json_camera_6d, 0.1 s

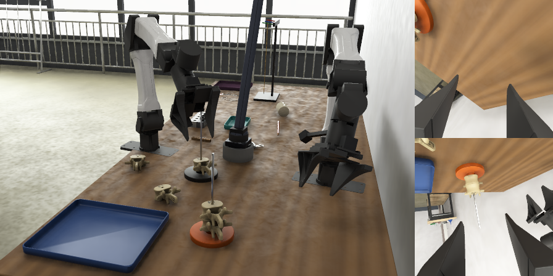R -20 -8 1074, 31 76 -56, 93 -12 35, 64. L 245 108 955, -27 96 -9, 93 28 22, 75. Camera 538, 1 -94 -34
{"right": {"position": [-0.020, -0.008, 1.074], "rotation": [-0.196, 0.632, 0.749, 0.929, -0.125, 0.348], "gripper": 0.064}, "left": {"position": [0.245, 0.108, 0.955], "rotation": [-0.234, 0.026, 0.972, 0.935, 0.280, 0.218], "gripper": 0.075}}

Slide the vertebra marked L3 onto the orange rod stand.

{"right": {"position": [-0.015, -0.039, 1.106], "rotation": [-0.201, 0.635, 0.746, 0.922, -0.134, 0.363], "gripper": 0.064}, "left": {"position": [0.245, 0.108, 0.955], "rotation": [-0.234, 0.026, 0.972, 0.935, 0.280, 0.218], "gripper": 0.075}}
